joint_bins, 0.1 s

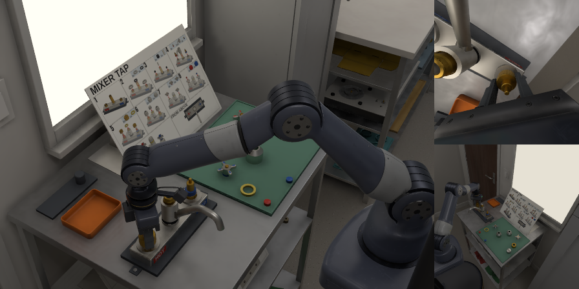R joints -42 55 54 0 71 165, 499 396 923, 0 0 -100, -84 55 0, 40. Torso joints 496. Base. Camera -145 928 1917, 48 -59 -65, -77 -64 1

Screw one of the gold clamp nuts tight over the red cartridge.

128 128 128 128 128 128 115 128 128 128 128
